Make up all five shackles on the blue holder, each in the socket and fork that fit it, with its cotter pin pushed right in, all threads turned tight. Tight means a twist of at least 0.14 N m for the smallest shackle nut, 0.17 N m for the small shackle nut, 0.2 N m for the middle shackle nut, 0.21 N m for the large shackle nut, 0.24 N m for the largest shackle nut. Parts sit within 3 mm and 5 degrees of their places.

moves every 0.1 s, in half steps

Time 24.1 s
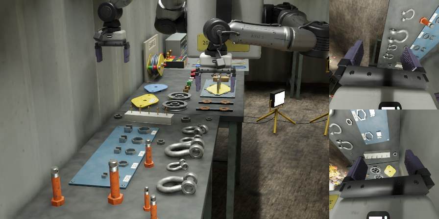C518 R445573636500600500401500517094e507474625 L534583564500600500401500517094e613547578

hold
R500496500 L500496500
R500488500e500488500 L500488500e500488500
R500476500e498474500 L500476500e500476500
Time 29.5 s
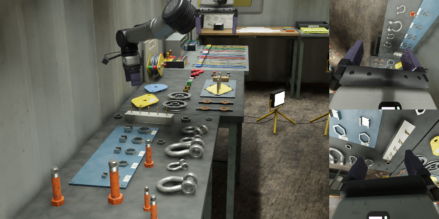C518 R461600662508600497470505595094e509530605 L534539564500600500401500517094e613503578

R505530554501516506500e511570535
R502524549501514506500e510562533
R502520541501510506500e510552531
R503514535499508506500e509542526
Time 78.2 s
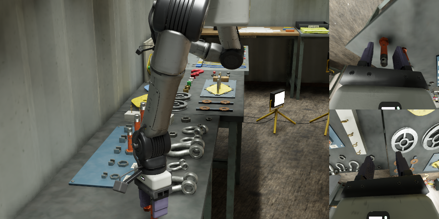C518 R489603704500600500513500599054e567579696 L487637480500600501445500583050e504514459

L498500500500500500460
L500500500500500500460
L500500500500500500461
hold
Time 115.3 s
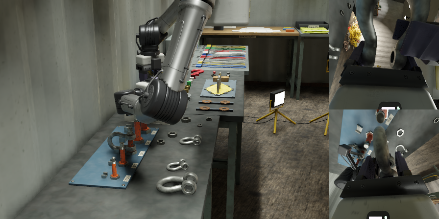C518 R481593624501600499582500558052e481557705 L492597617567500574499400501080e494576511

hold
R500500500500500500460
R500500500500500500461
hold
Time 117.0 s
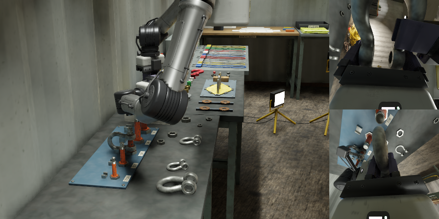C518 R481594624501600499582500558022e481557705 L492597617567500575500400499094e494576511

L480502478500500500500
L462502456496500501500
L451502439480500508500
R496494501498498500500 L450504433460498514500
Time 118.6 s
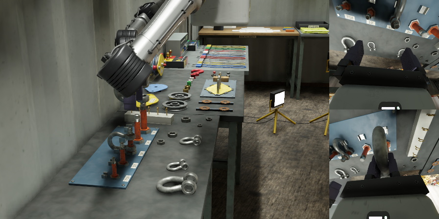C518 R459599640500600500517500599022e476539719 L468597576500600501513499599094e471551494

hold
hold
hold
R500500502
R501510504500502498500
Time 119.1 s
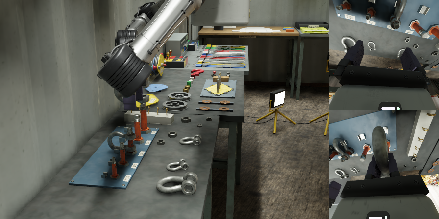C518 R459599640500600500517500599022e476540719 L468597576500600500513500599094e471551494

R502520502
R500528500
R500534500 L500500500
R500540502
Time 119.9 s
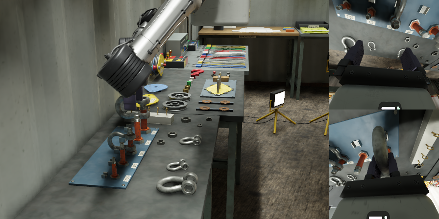C518 R460617640500600501518499598022e479547716 L468597576501600500513500599094e471551494

R500540500
R500538502
R500528502
R500514500
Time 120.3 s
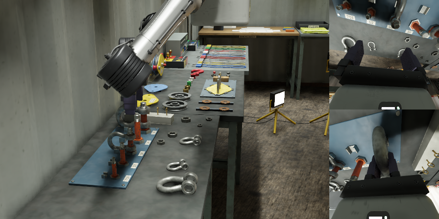C518 R460626640500600500518500598022e481551713 L468597576501600500513500599094e471551494

R500502500
hold
hold
R500492500500500500522
hold
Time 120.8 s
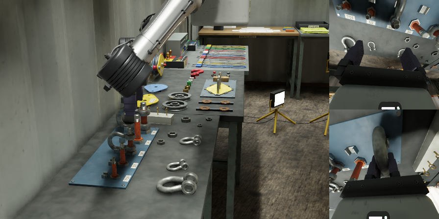C518 R460627640500600501518499598022e482552713 L468597576501600500513500599094e471551494

hold
hold
R500500502
hold
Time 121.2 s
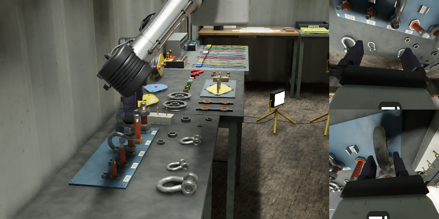C518 R460626640500600500518499598044e481551713 L468597576501600500513500599094e471551494

R500486500 L507504506500500500483
R500458500e489478512 L520510512
R505434515500508500500e494468529 L544524525
R515422538500520500500e512464551 L571538541500502500500
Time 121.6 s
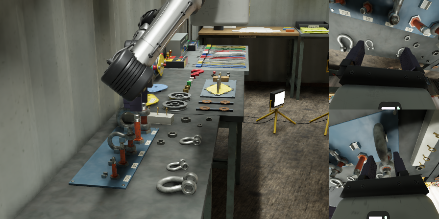C518 R460616642500600500522500598044e480547716 L474601580500600500513500599085e472554497

R528426565500534500500e536462573 L595548556500504500500
R535436587500546500500e560460586 L604552562
R539442600500552500500e575454591 L606554560500502500500
R542446603500554498500e584448591 L608556561500502500500
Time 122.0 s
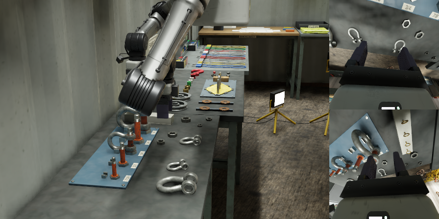C518 R468603660500600500552500585044e491539733 L496612592500600500515500599077e480569510

R538452594500550500500 L606554562500504500500
R531458578500542500500 L604554562
R523468558500532500500 L597550555e554544566
R515480538500520500500 L582542547500502500500
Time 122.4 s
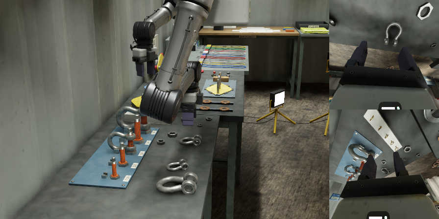C518 R474595675500600500574500567044e507529746 L518623605500600500517500599077e492580525

R507490518500512500500 L560532535
R503496507 L542520523
L522512511
hold
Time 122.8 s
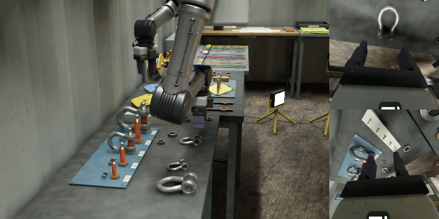C518 R474594677500600500576500565044e509527748 L525628609500600500518500598077e498584532

hold
hold
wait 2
L498526502
L495556503
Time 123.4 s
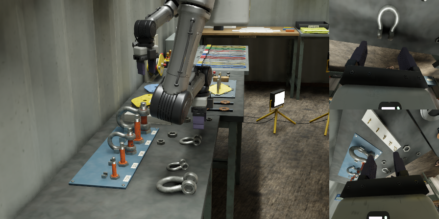C518 R474594677500600500576500565044e509527748 L525629609500600500518500598077e499584532

L495570503e501502504
L495568503e501502506
L498556502e503502505
L500542500
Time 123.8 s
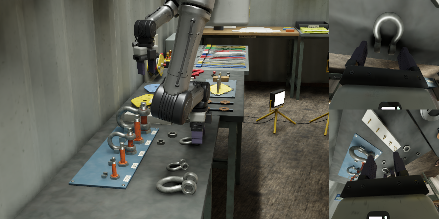C518 R474594677500600500576500565044e509527748 L524643610500600500518500598077e499584533

L500522500
L500506500
hold
L500498500500500500460
L500500500500500500460
L500500500500500500460
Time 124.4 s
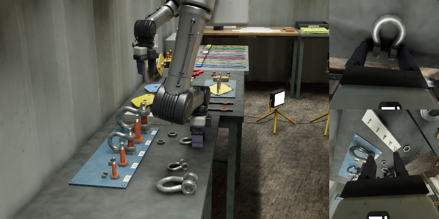C518 R474594677500600500576500565044e509527748 L524646610500600500518500598077e500585533

hold
hold
L500500500500500500460
L500500500500500500460
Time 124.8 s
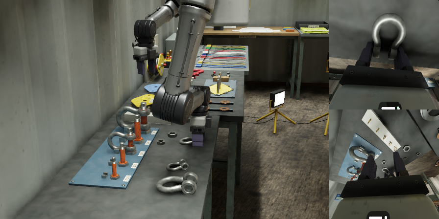C518 R474594677500600500576500565044e509527748 L524646610500600500518500598050e500585533

L500500500500500500460
L500500500500500500490
L500500500500500500490
L500500500500500500490
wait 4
L486474491502500498500
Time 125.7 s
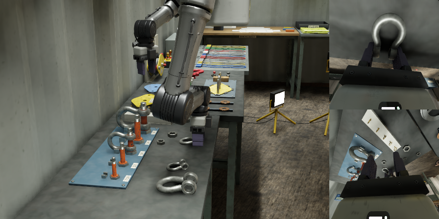C518 R474594677500600500576500565044e509527748 L524646610500600500518500598047e500585533

L469450479505502497500
L439434461509504496500e447468438
R500500498 L419428449513504495500e435454417
R499500484 L406426442516504493500e433440407
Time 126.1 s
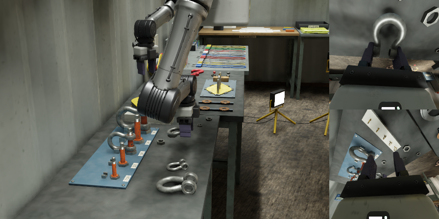C518 R474594676500600500576500565044e509527748 L510632601504600508520491598047e491578521

R501500464 L408428440516504491500e440432406
R504500431 L410428443516506491500e447426410
R506502403 L415432446518506489500e455422411
R506502383 L433444458526510483500e468420418
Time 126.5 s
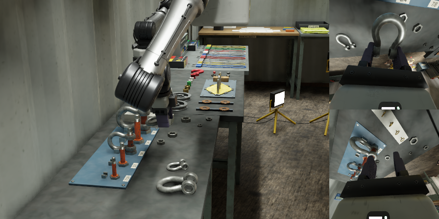C518 R475594660500600500576500565044e500535740 L492617590513597521523477594047e479563502

R507500375 L455458472535516477500e480426427
R507500375 L478470489547522469500
R506500379e431554390 L496480499556522465500
R507500387e440544392 L501484504558520465500
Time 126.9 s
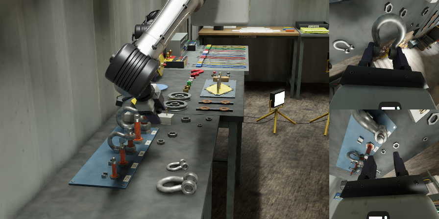C518 R476594634500600500576500565044e484549719 L489611587539578548526440576047e476550489

R506500393e452538396 L501486504555518468500e516494481
R507500395e462536394 L501486504557516469500e549528490
R508500389e466532387 L505484503564516468500e566548499
R508500389e472526388 L504482503568514469500
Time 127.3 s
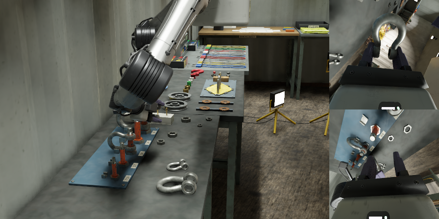C518 R478594614500600500576500565044e475556695 L489608588559547566518413545047e484553486

R504500403 L502480502567510471500
R503498423 L500480502561506474500
R505500448 L500486502545502481500
R502500470 L498490502527500489500
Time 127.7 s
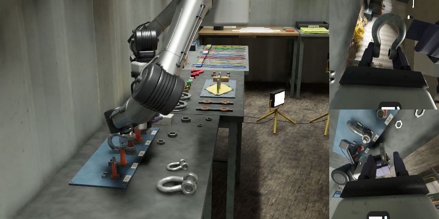C518 R479594596500600500576500565044e472559678 L488605588567502574501400503047e491562491

hold
hold
hold
hold
hold
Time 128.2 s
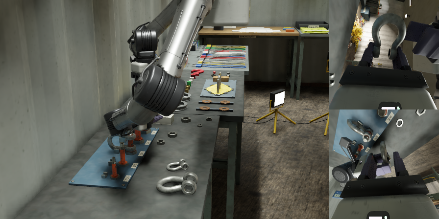C518 R479594596500600500576500565044e472560676 L488604588567500574500400500047e492563492

B500502500
B500511499
B501525497
B502539495
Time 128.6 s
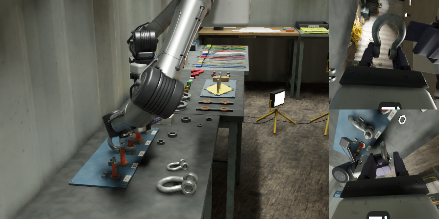C518 R477594590500600500577500564044e471560672 L487604582567500574500400500047e490563488

B502550493
B502558492
L500500498502500500500 B502562492
B502561492
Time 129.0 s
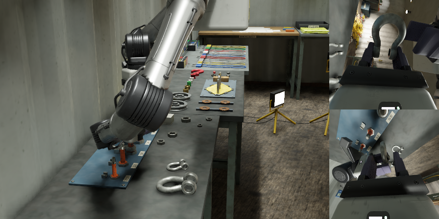C518 R473594567500600500578500563044e469560651 L482604559569500572500400500047e484563466

B501556493
B501547494
B501535495
B500522497
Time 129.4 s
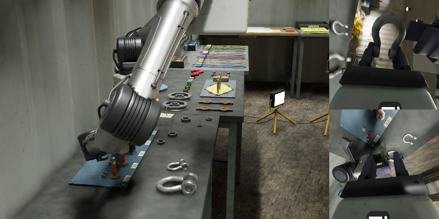C518 R469594550500600500579500561044e466560631 L479604542570500571500400500047e478563447

hold
hold
hold
hold
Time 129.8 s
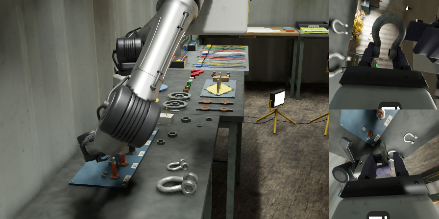C518 R469594549500600500579500561044e466560630 L479604541570500571500400500047e478563445

hold
hold
R501530496
R501560494500502500500
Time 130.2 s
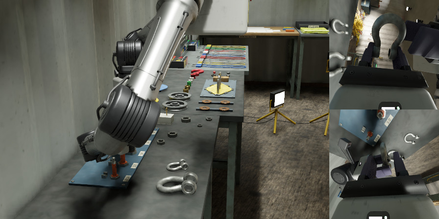C518 R469598548500600500579500561044e467560629 L479604541570500571500400500047e478563445

R503562496
R500546500
R498524500
hold
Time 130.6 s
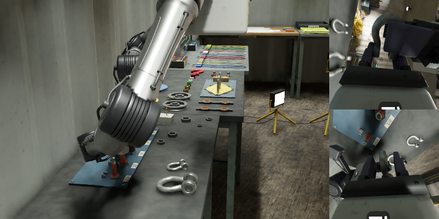C518 R469606548500600500580500560044e470564630 L479604541570500571500400500047e478563445

hold
R500500500500500500460
R500500500500500500460
R500500500500500500460
hold
R500500500500500500460
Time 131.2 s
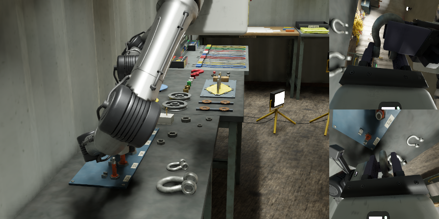C518 R469606548500600500580500560034e470564630 L479604541570500571500400500047e478563445

R500500500500500500466
hold
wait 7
L500500500500500500518
hold
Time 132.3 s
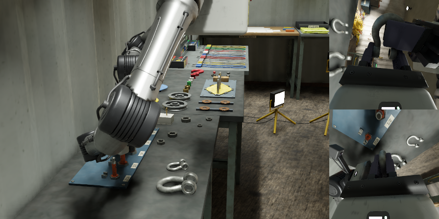C518 R469606548500600500579500561013e470564630 L479604541570500571500400500047e477563445

hold
hold
hold
L500500500
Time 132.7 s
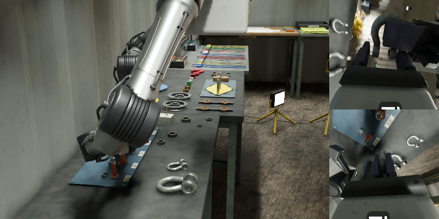C518 R469606548500600500580500560013e470564630 L479604541570500571500400500065e478563445

L490500490
L470500469
L454500448491498504500
L450502437473498513500
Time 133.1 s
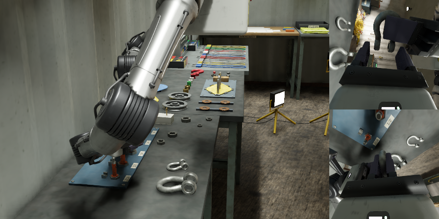C518 R469606548500600500580500560013e470564630 L475604537570500571500400500065e476560442

R493502505500494500500 L459506432449498522500
R481506514500482500500e485482515 L469506434426494532500
R461514529500464500500e474468529 L476506438414486540500
R440524545500442500500e469456543 L478504438414482544500
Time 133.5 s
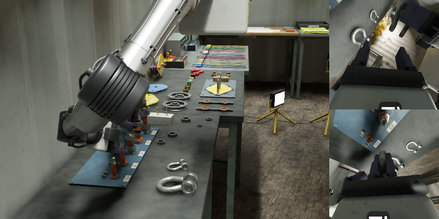C518 R465608551500600500571500571013e467560633 L466606521561550562520415549065e472543430

R425532558500428500500e468450548 L478504438419478545500
R420534561500424500500e470448547 L478502438423474546500
R430534553500434500500e479458534 L476500438427472546500
R459532530500460500500e491480516 L475498442435470548500
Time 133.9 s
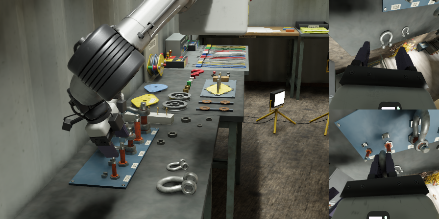C518 R450616563500600500527500596013e462551641 L462606508528592528528464589065e471531423

R485528511 L476496448446472546500
L486498460461480533500
R500502500 L488498477477488522500
L494500491490494510500
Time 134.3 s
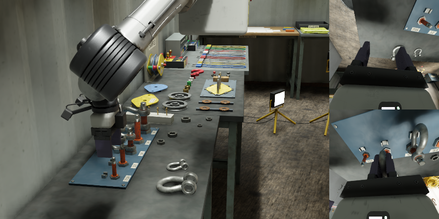C518 R448619564499600500521500598013e462551642 L458605500501600502518498598065e472532423

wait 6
R500498500
hold
hold
R502506502
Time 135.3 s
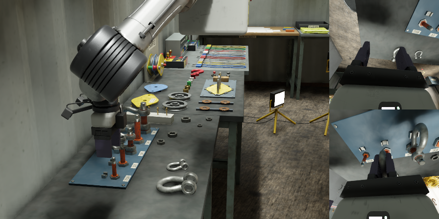C518 R448619564499600500521500598013e462551642 L458605499500600501518499598065e472532423

R503514505
R505526505
R502534502
R500542500
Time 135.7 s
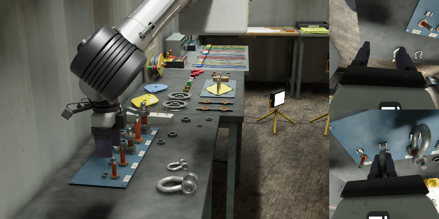C518 R449624565500600500521500598013e464553641 L458605499500600501518499598065e472532423

R500548498498498500500
R500550500
R500548500500500500500
R500536500e505510487
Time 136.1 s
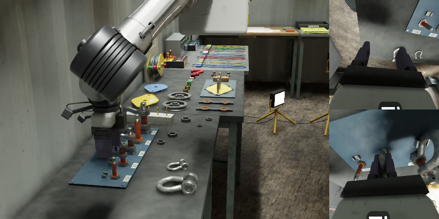C518 R448635565500600499520501598013e467558638 L458605499500600501518499598065e472532423

R500522500
R498508500
R500502500
hold
